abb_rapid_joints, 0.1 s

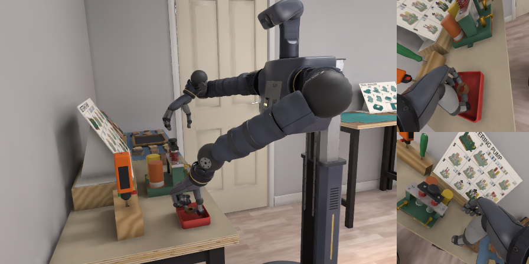R joints 78 56 -69 133 57 -90 68, 460 -178 213, 0 -2 -100, 100 8 0, 70, tips 15 4 124, 21 89 126, 4 90 125, -13 90 122, -28 91 109. L joints 92 58 -123 103 95 -23 -16, 507 222 18, 0 1 -100, -58 81 1, 16, tips 17 -25 107, 17 -67 108, 6 -45 63, -11 -43 56, -22 -42 51. Torso joints 736. Base. Camera 644 990 426, -22 -95 -20, -97 23 -5
T_ROB_R: MoveAbsJ [77.8,55.7,-69.2,133.5,57.2,-90.4,67.8], vmax, fine, tool0;
T_ROB_R: g_MoveTo 70.2;
T_ROB_R: Set_thumb [15.0,4.2,124.4];
T_ROB_R: Set_index [20.8,89.2,125.5];
T_ROB_R: Set_middle [3.8,89.6,125.4];
T_ROB_R: Set_ring [-12.6,89.6,121.8];
T_ROB_R: Set_little [-27.9,91.2,108.6];
T_ROB_L: MoveAbsJ [92.2,57.5,-122.9,103.0,94.6,-23.5,-16.2], vmax, fine, tool0;
T_ROB_L: g_MoveTo 15.8;
T_ROB_L: Set_thumb [16.7,-25.2,106.6];
T_ROB_L: Set_index [17.4,-67.2,107.8];
T_ROB_L: Set_middle [6.0,-44.6,62.9];
T_ROB_L: Set_ring [-10.5,-42.9,56.1];
T_ROB_L: Set_little [-22.0,-41.8,51.0];
Set_torso [736.0];
Set_base [0.0,0.0,0.0];

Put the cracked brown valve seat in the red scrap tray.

T_ROB_R: MoveAbsJ [77.8,55.7,-69.2,133.6,57.2,-90.4,67.8], vmax, fine, tool0;
T_ROB_R: g_MoveTo 70.0;
T_ROB_R: Set_thumb [15.2,4.6,124.4];
T_ROB_R: Set_index [20.7,89.7,125.4];
T_ROB_R: Set_middle [3.9,89.7,125.4];
T_ROB_R: Set_ring [-12.6,89.7,121.8];
T_ROB_R: Set_little [-27.8,90.9,108.4];
T_ROB_L: MoveAbsJ [89.6,56.9,-122.6,101.5,94.4,-21.4,-17.3], vmax, fine, tool0;
T_ROB_L: g_MoveTo 0.9;
T_ROB_L: Set_thumb [16.3,-29.8,103.9];
T_ROB_L: Set_index [18.4,-59.9,105.9];
T_ROB_L: Set_middle [6.0,-44.7,62.9];
T_ROB_L: Set_ring [-10.7,-43.2,56.0];
T_ROB_L: Set_little [-21.2,-40.9,51.5];
